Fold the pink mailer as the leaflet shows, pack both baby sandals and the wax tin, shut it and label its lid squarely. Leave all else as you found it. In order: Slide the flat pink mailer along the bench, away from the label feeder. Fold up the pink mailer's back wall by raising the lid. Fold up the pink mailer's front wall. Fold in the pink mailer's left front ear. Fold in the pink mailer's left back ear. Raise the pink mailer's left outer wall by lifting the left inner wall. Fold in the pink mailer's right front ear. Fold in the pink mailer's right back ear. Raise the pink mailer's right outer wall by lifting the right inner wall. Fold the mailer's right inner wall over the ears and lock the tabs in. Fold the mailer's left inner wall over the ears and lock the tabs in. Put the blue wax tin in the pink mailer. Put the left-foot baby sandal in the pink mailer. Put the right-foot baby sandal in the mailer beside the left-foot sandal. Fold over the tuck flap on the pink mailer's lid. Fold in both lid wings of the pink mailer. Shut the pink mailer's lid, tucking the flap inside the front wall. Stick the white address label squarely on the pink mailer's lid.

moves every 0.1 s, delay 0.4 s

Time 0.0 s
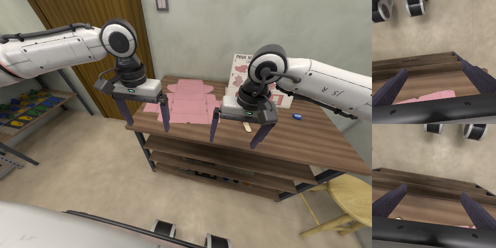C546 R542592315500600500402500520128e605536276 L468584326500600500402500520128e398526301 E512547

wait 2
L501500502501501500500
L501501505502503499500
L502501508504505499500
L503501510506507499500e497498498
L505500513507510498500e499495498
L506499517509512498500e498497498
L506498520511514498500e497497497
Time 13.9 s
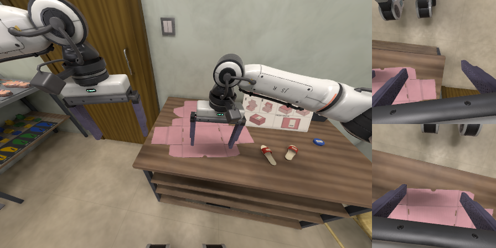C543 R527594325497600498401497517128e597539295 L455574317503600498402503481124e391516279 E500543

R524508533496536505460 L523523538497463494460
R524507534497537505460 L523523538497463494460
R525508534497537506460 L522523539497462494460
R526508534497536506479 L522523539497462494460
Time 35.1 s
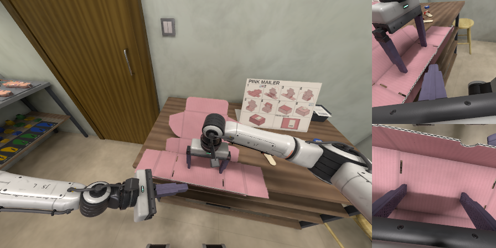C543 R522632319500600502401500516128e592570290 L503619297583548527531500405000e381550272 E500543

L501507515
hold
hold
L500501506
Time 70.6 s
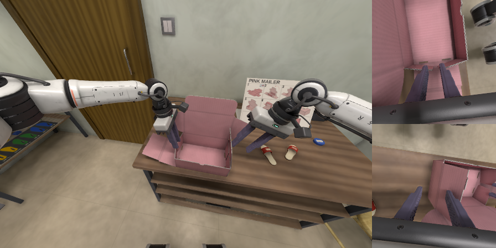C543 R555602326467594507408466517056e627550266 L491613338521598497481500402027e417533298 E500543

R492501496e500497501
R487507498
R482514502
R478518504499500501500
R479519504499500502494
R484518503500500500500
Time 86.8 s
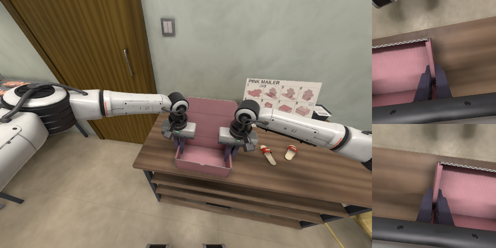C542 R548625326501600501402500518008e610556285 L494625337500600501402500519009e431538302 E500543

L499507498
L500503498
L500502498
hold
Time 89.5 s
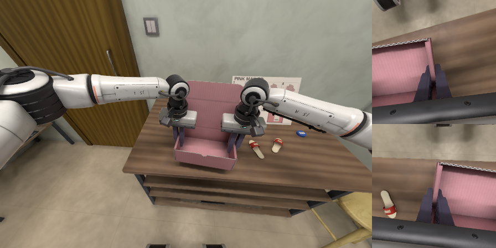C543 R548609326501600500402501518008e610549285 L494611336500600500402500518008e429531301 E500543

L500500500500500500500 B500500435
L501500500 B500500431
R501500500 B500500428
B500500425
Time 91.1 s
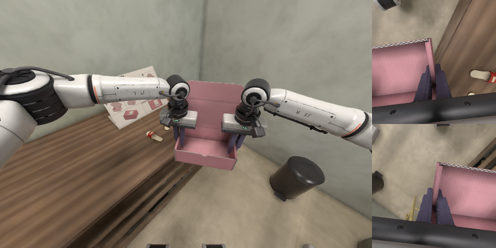C543 R548609326501600500402501518008e611549285 L495611336500600501402500518008e429531301 E500543

B500500437
B500500442
B500500447
B500500452
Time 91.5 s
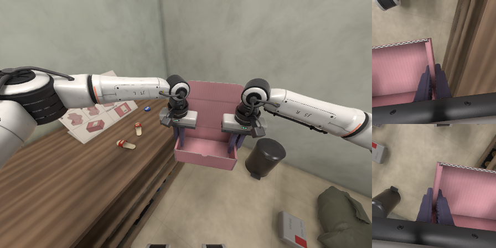C543 R548609326501600500402501518008e610549285 L495611336500600501402500518008e429531301 E500543

R499500500 B500500457
L499500499 B500500464
B500500470
B500500477
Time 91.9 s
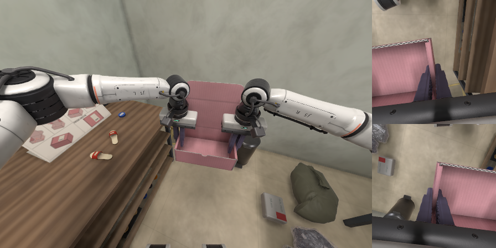C543 R548609326501600500402501518008e610549285 L495611336500600501402500518008e429531301 E500543

R500500501 L500499500 B500500483
R499500501 L499499500 B500500490
B501500496
B508500500
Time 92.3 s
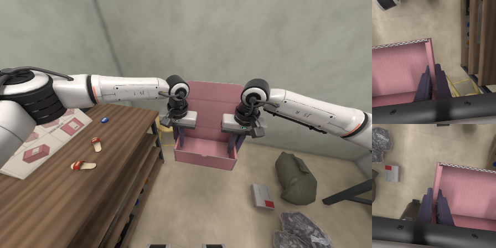C543 R548609326502600501402501518008e610549285 L494611336500600501402500518008e429531301 E500543

L500500500 B521500501
B534500500
L500501501499500501500 B545500500
B554500500
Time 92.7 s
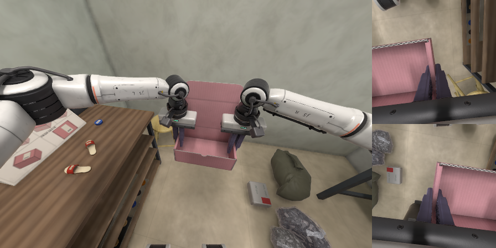C542 R548609326501600501402501518008e610549286 L494610336500600501402500518008e429531301 E500543

B559500500
B560500500
B558500500
B553500500
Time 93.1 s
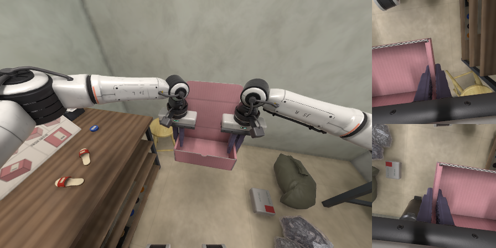C543 R548609326501600501402501518008e610549286 L494611336500600501402499518008e429531301 E500543

B544500500
B533500500
B521500500
B508500500
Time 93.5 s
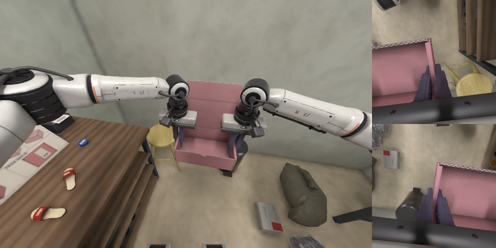C543 R548609326501600500402501518008e610549285 L494611336499600500402499518008e429531300 E500543

B500500503
B499500509
L500500500 B500500515
R500500501 B500500521
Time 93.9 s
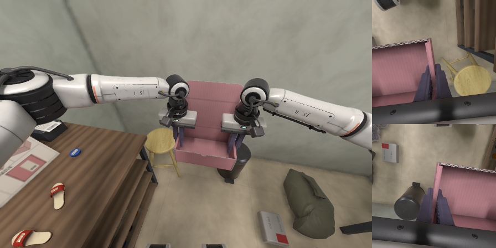C543 R548609326501600500402501518008e610549285 L494611336499600500402499518008e429531300 E500543

B500500527
R499499500 B501500533
L499500500 B501500538
B500500543
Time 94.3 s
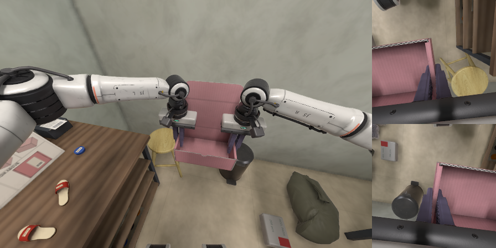C543 R548609326501600500402501518008e610549285 L494611336500600501402499518008e429531300 E500543

B500500549
B500500554
R499500501 L499500500 B500500558
B500500562
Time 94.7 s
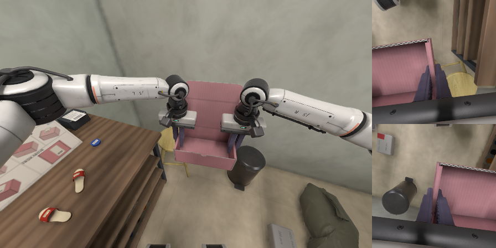C543 R548609326502600500402501518008e610549285 L494611336500600501402500518008e429531300 E500543

B500500566
B500500570
R500500500500499499500 B500500573
B500500575
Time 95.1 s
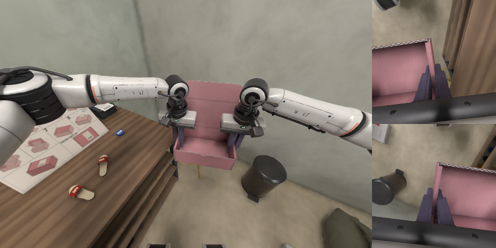C543 R548609326502600500402501518008e610549286 L494611336500600501402500518008e428531300 E500543

B500500577
B500500580
B500500582
B500500582
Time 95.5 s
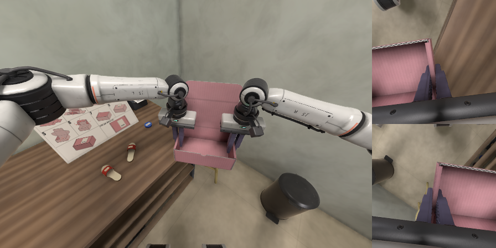C543 R548609326502600500402502518008e610549286 L494611336500600500402500518008e428531300 E500543

B500500582
B500500583
B500500583
B500500581
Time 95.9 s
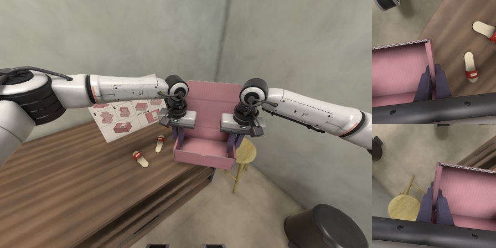C543 R548609326502600500402502518008e610549286 L494611336500600500402500518008e428531300 E500543

B500500580
B500500578
B500500576
B500500574
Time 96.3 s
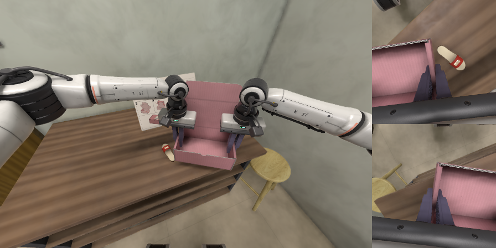C543 R548609326502600500402502518008e610549286 L494611336500600500402500518008e428531300 E500543

B500500571
B500500567
B500500563
B500500560
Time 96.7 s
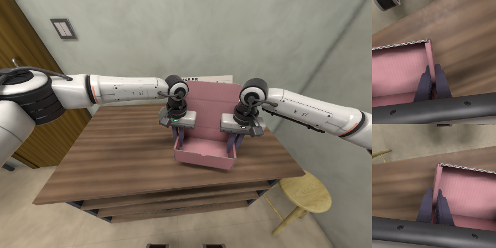C543 R548609326502600500402502518008e610549286 L494611336500600500402500518008e428531300 E500543

B500500555
B500500550
B500500545
B500500540
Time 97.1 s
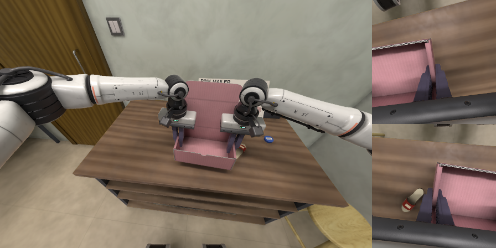C543 R548609326502600500402502518008e610549286 L494611336500600500402500518008e428531300 E500543

R501500500 B500500535
L501499500 B500500529
R501500500500500499500 B500500523
B500500517
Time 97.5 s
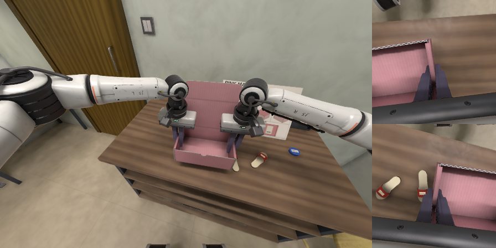C543 R548609326502600500402502518008e610549286 L494611336500600500402500518008e428531300 E500543

L501500500 B500500510
B500500504
hold
hold
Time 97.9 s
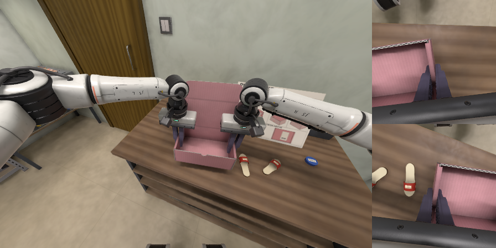C543 R548609326502600500402502518008e610549286 L494611336500600500402499518008e429531300 E500543

R500501500 L500501500
R500507500e500507500 L500507500e500507500
R500516500e500515500 L500515500e500515500
R500520500e500519500 L500520500500500500500e500519500
R500519500e500519500 L500519500e500518500
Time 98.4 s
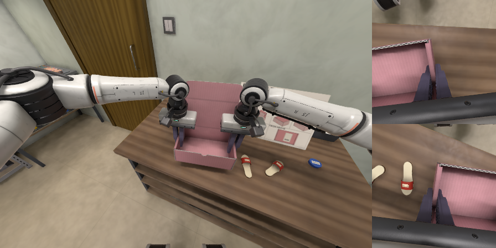C543 R548609326502600500402502518008e610549286 L494611336500600500402500518008e429531301 E500543

R500514500e500516501 L500514500e500515500
R500507500 L500506500e501509500
Le501501500
hold
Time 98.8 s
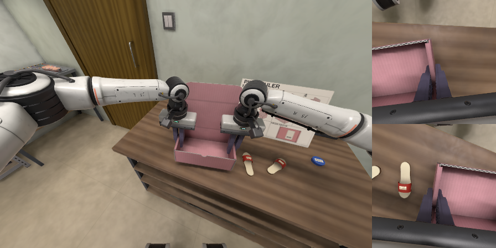C543 R548610326502600500402502518008e610550285 L494612336500600500402500518008e429532301 E500543

hold
hold
R492500507500498500500 L491500503500498500500
R483500515500495500500 L482499506500495500500
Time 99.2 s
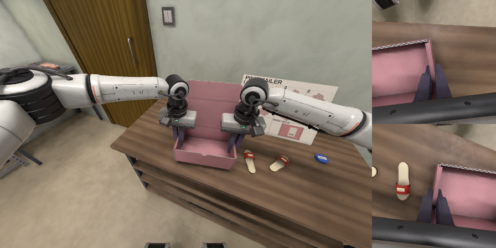C543 R548609326502600500402502518008e610549286 L494611336500600501402500518008e429531301 E500543

R478500519500494499500 L476500508500494500500
R477500520500494500500 L475499508501493501500
R477500520500494500500 L475499509501493501500
R478500520500494500500 L475500509501493500500
